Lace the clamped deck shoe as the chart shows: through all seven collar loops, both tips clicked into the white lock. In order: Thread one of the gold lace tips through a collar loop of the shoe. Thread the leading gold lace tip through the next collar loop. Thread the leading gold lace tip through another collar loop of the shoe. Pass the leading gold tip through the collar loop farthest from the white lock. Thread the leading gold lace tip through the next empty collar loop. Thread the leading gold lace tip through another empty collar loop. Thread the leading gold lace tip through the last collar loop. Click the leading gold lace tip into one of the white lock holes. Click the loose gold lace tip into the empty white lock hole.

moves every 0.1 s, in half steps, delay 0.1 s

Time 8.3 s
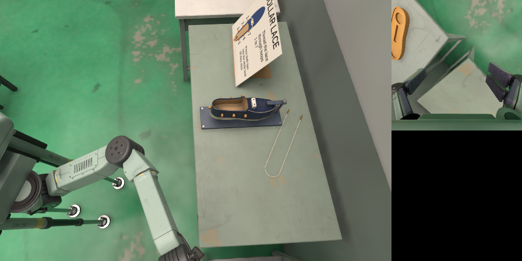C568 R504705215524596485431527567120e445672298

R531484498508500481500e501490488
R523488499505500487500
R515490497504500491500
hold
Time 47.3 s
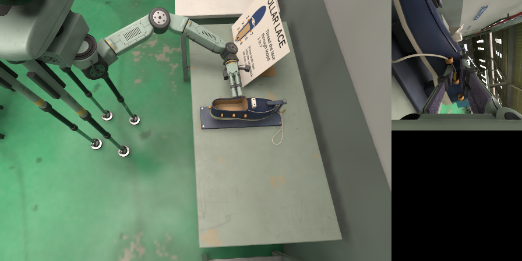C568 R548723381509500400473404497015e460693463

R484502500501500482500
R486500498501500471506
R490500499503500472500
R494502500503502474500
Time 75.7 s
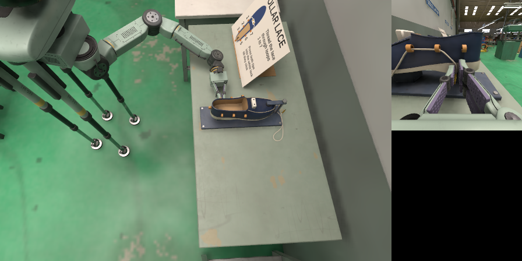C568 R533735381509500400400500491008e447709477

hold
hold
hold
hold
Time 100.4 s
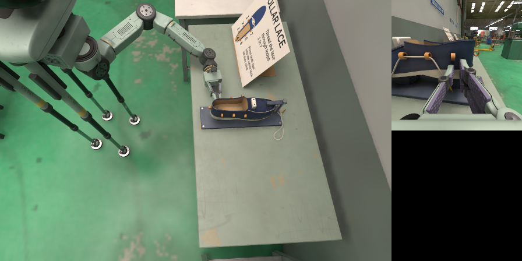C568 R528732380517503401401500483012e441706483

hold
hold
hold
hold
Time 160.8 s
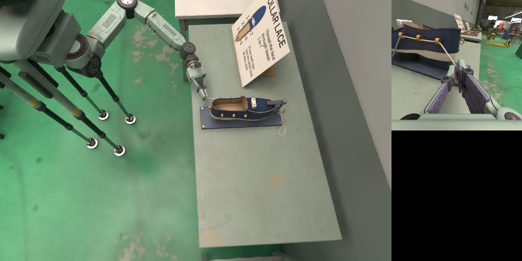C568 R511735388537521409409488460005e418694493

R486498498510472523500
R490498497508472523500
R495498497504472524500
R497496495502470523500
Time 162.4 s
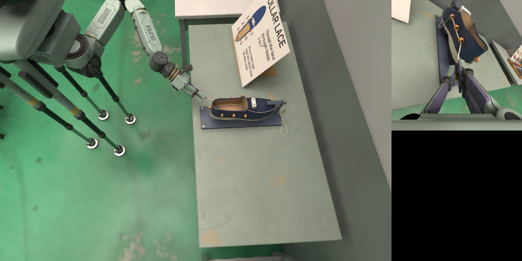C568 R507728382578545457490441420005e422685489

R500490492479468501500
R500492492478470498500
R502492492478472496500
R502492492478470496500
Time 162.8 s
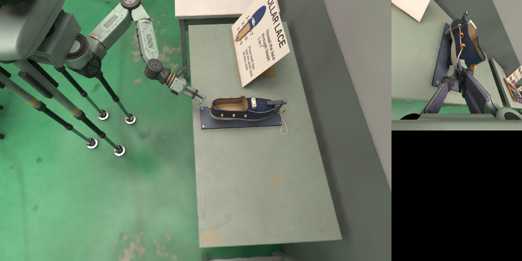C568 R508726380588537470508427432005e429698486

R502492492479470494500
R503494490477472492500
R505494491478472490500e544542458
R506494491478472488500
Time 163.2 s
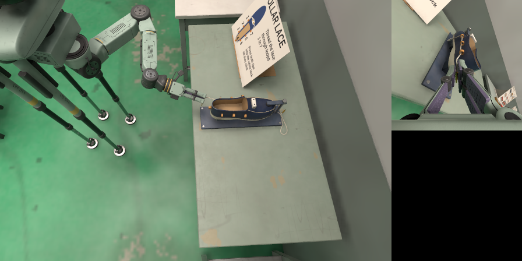C568 R508724379594529482515417446005e438709479

R506494491476472487500
R506494491477474486500
R506494491477474484500
R507496489478474482500
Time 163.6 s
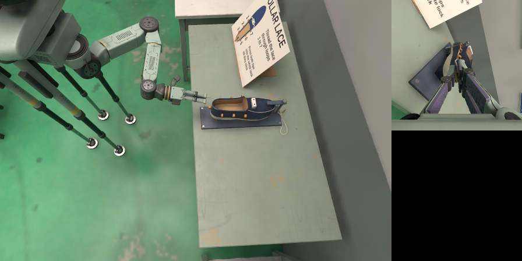C568 R510723377599515500514407467005e446718469

R506496491482478483500
R504496493485482486500
R503498497490490491500
hold
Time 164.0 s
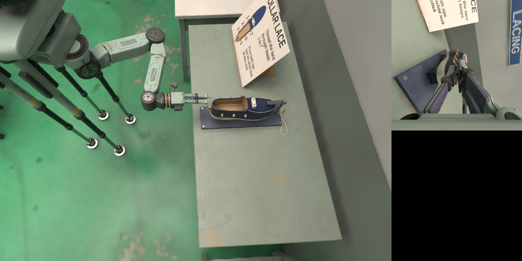C568 R511722375599507509509403477005e451723460

hold
hold
hold
R507500504
R514500508500498500500
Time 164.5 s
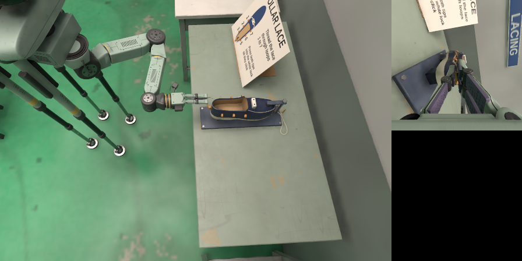C568 R511722376599507509509403477005e451723461

R515500506
R510500501
hold
R503502497
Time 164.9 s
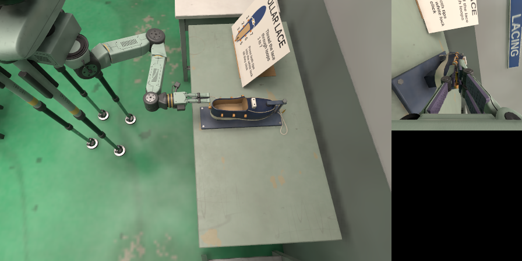C568 R513722377599507510509403477005e451723461

R502502494501502498500
R502502492501502496500
R502502492502504494500
R502504492502506494500
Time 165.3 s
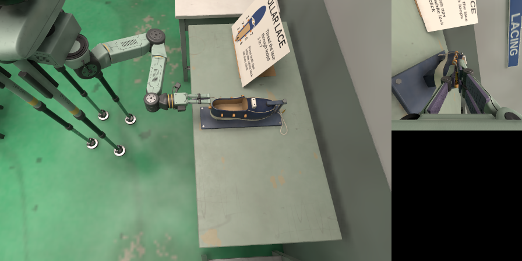C568 R514722375599505509507403476005e451723460

R502504494500506494500
R502502494500504494500
R502502494
R503502497500502500500
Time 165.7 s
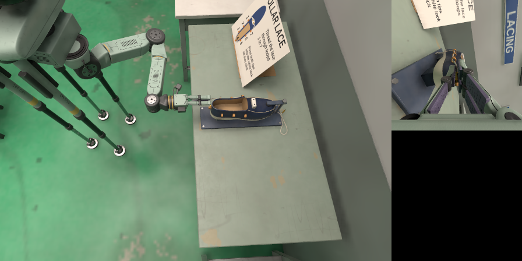C568 R514723374600500505502403476005e451724461

R502500501500502500500
R500500500e501490504
Re502492499
hold
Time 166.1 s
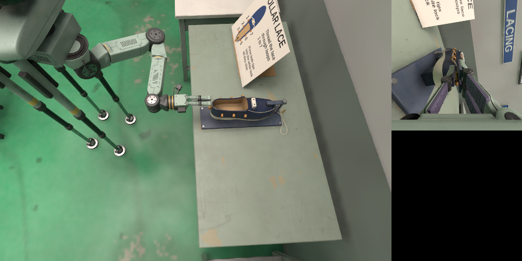C568 R514723374600500504501403476005e451723462

hold
R501496498
R501494498500500500510
R501494498500500500509
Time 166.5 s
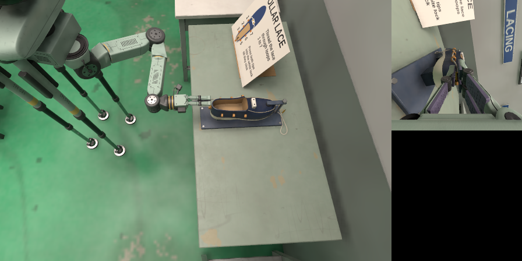C568 R514723374600501505502403476005e451722461

hold
hold
hold
R501500496
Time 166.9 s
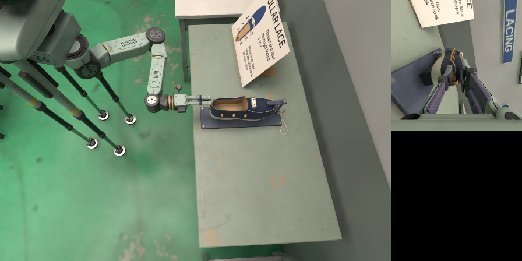C568 R514722373600500504502403476015e451722461

R502502492502498501500
R501504488506498500500
R502504486513500499503
R504504486522500502500
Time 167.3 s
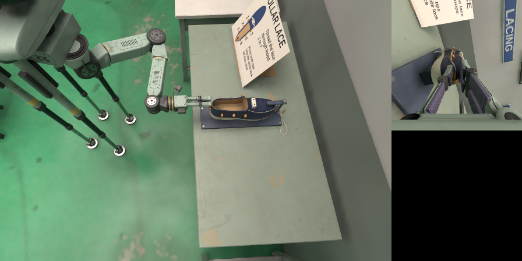C568 R514723372600500505502404473015e453721459

R503502488529500501506
R503502488535500501500
R503504488537500502504
R502506492538500504500
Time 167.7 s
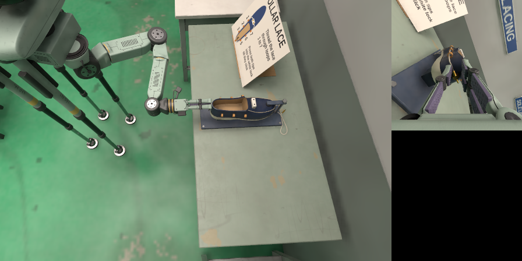C568 R515723369600500505502412452022e456715456

R503504495538500504500e511452490
R503506495537500502500
R503506495537500502504
R503506495539500502500
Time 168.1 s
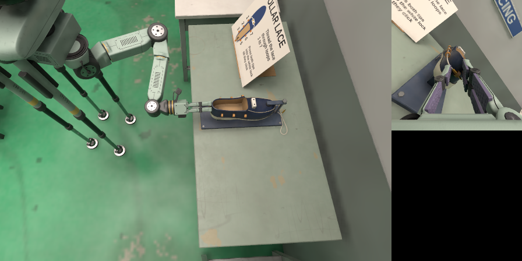C568 R515724368600500505503429430025e458706453

R503504495538500504500
R503508495536500504500
R503508495536500504504
R504508493538500504500
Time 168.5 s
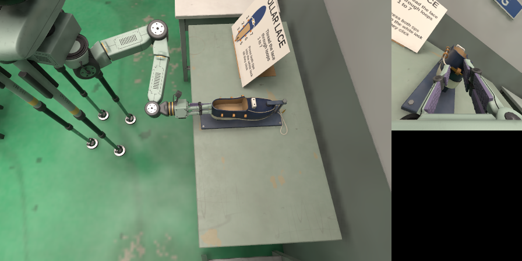C568 R515725367600499505504451413029e459698450

R503508490536500504500
R502504494522500502500
hold
hold
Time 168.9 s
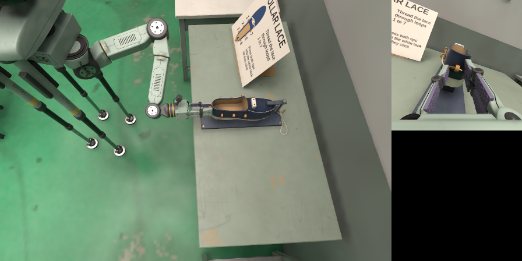C568 R515726366600500505505470405033e460694447

hold
R501500498
R499500498506500500500
R498500499516500500500
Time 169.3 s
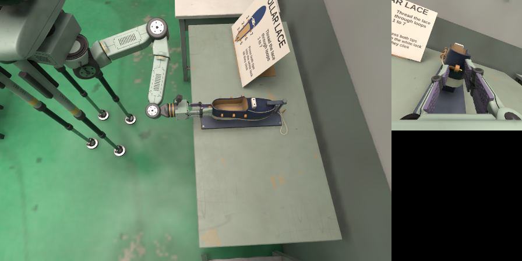C568 R515726366600500506505470405033e460694447

R496500501522502502500
R496502499524502502500
R497502497518500501500e502476484
hold
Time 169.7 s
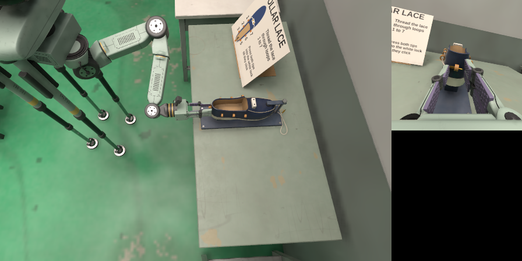C568 R514726366600500505505486401032e460689445

R501498498502500501500
hold
hold
hold
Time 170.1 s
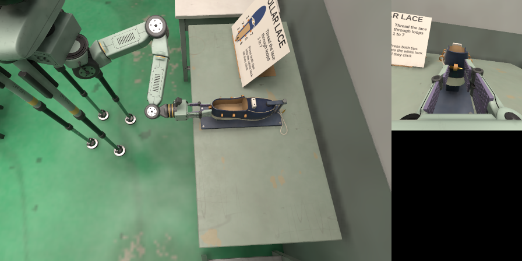C568 R514726365600500505505488401032e460688444

hold
R498500501
hold
hold
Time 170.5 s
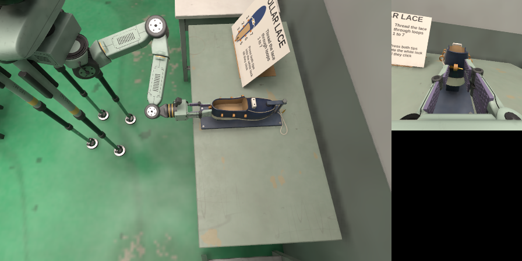C568 R514726366600501505505488401032e460688444

hold
R502502501504500499500
R502502501508500500500
R499500496510500501500
R497500495508500500500
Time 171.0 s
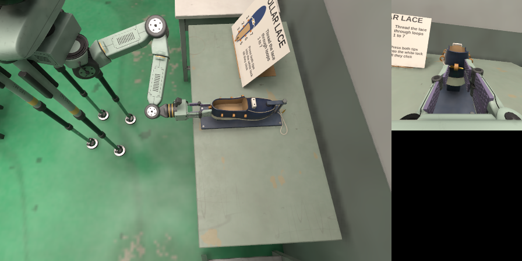C568 R514726366600500505505492400032e460687444

R497500495506500500500
R498500493506500502500
R498498493506500502500
R500498494504500499500
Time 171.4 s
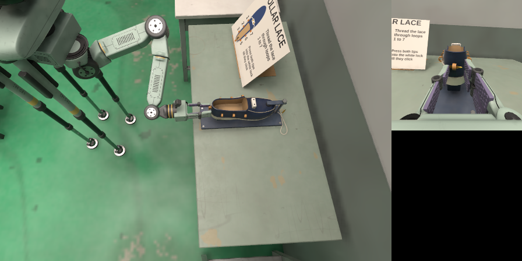C568 R514726364600501505505497400033e461686442

R499500496
hold
hold
hold
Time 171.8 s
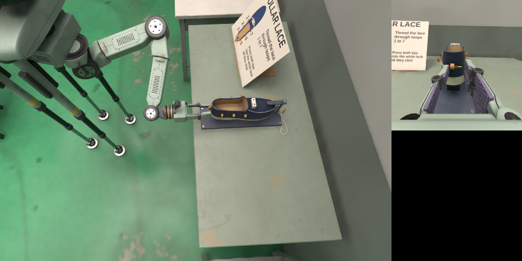C568 R513726364600500505505499400032e461686441

hold
R500498500
R499496498
R499496498
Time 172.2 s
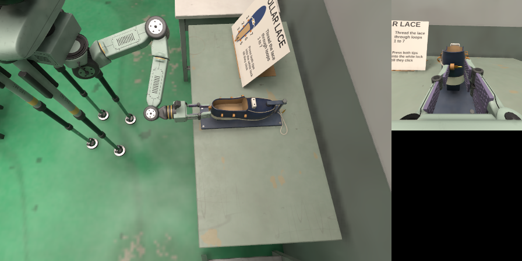C568 R513726364600500505505499400032e461686441

R498496499
R495498503
R491500504
R485502502492500500500
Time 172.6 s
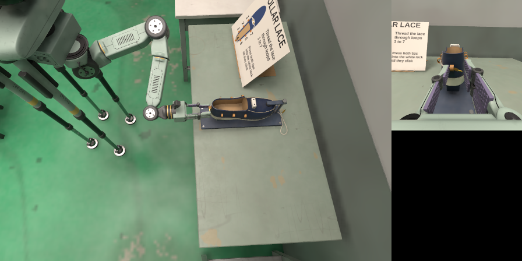C568 R512725364600500505505499400032e461686441

R482504499484500500500
R486504498485500500500
hold
hold
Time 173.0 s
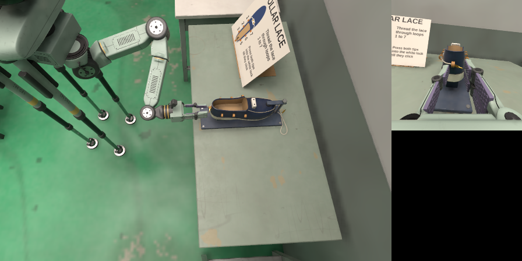C568 R509726364600500505505490401032e461689442

hold
R501500496476500498486
R502500494451500497500
R502502494443500497500
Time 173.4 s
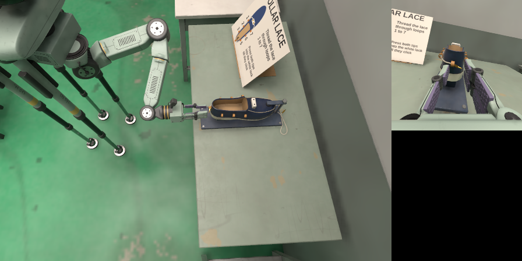C568 R509726363600500505505467406025e461694444

R502502494443500497500
R500502492441500497500
R502500492441500497500e497556512
R502502494443500497500
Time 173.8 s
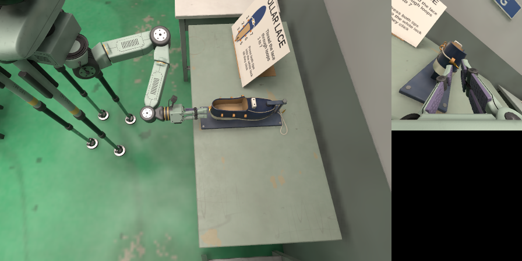C568 R510726361600500505504434425018e461707446

R502502494443500497500
R502502494443500497500
R502500494445500496500
R507500496468500498500
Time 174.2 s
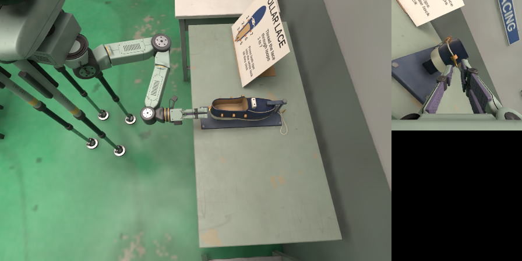C568 R510726360600500505503409459018e459721447

R515500498
R518500501
R518500503
hold
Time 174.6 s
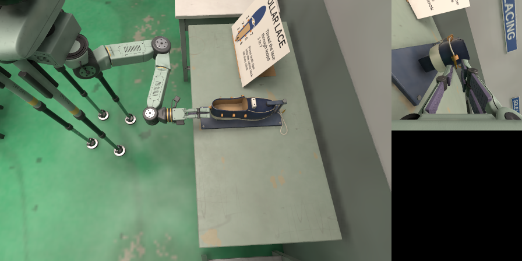C568 R514726360600500505502407464018e458722447

hold
hold
R500502500500500500494
R501504498498500499491
hold
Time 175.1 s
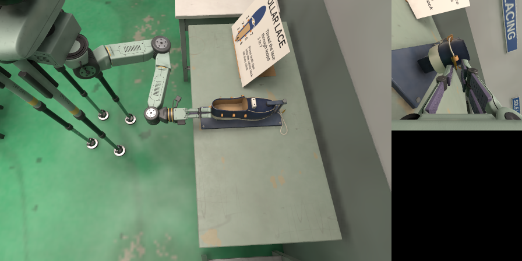C568 R514727360600500505502407464011e458722447

hold
hold
R500500500502500501491
hold
